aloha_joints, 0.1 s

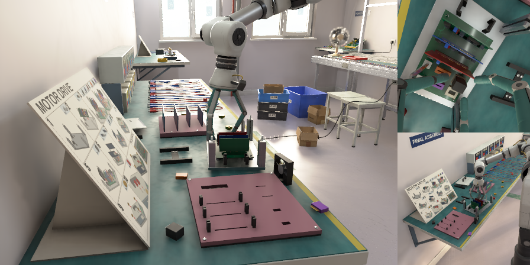R joints 87 76 -108 97 -98 64 -141, 470 -424 49, 11 -2 -99, 96 -27 11, 49, tips 0 -38 199, 24 15 199, -24 15 199. Torso joints 422. Base. Camera 762 423 361, -25 -91 -32, -96 27 -1
[1.520, 1.328, -1.880, 1.700, -1.707, 1.118, -2.458, 0.28, 0.000, -0.038, 0.199, 0.024, 0.015, 0.199, -0.024, 0.015, 0.199, 0.422, 0.000, 0.000, 0.000]

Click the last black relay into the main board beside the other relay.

[1.520, 1.328, -1.880, 1.700, -1.707, 1.118, -2.458, 0.27, 0.000, -0.033, 0.199, 0.024, 0.015, 0.199, -0.024, 0.015, 0.199, 0.422, 0.000, 0.000, 0.000]
